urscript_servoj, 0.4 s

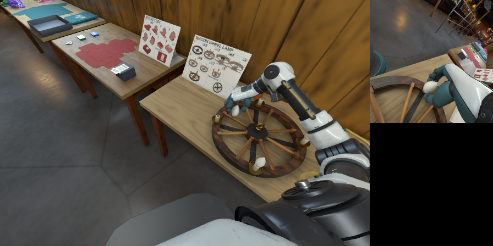R joints 14 60 101 90 -83 -47, 430 -403 1001, -1 0 -100, 51 86 -1, 27, tips 15 24 124, 24 67 125, 6 67 125, -10 43 56, -22 42 51. Torso joints 407. Base. Camera 67 -31 1503, 58 -21 -78, -34 -94 0
servoj([0.2378, 1.0438, 1.7614, 1.5648, -1.4572, -0.8138])
rq_move(182)
set_thumb([0.015, 0.024, 0.124])
set_index([0.024, 0.067, 0.125])
set_middle([0.006, 0.067, 0.125])
set_ring([-0.010, 0.043, 0.056])
set_little([-0.022, 0.042, 0.051])
set_torso([0.407])
set_base([0.000, 0.000, 0.0000])

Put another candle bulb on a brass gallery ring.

servoj([0.5328, 0.6896, 1.4276, 1.2697, -1.7590, -1.1266])
rq_move(222)
set_thumb([0.016, 0.032, 0.122])
set_index([0.023, 0.061, 0.124])
set_middle([0.006, 0.064, 0.124])
set_ring([-0.011, 0.043, 0.056])
set_little([-0.022, 0.041, 0.052])
set_base([0.000, 0.000, 0.0019])
